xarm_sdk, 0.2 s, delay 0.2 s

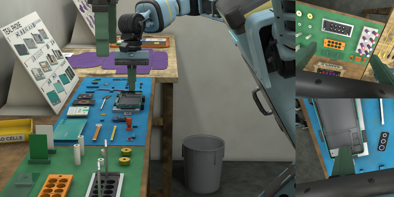R 461 -295 40, 0 18 -98, 100 0 0, 0. L 451 420 322, 0 0 -100, 0 100 0, 110. Base. Camera 346 1258 477, 4 -95 -29, -100 -4 0
right.set_servo_cartesian([461.4, -294.9, 39.5, -179.9, -10.5, 90.1])
right.set_gripper_position(0)
left.set_servo_cartesian([451.0, 420.5, 321.8, 180.0, 0.0, -180.0])
left.set_gripper_position(850)
base.move(0.0, 0.0, 0.0)

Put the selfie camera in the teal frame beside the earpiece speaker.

right.set_servo_cartesian([461.4, -291.3, 57.1, -180.2, 1.0, 90.1])
right.set_gripper_position(185)
left.set_servo_cartesian([450.8, 421.1, 321.8, 180.0, 0.0, -179.9])
base.move(-0.2, -0.1, 0.0)
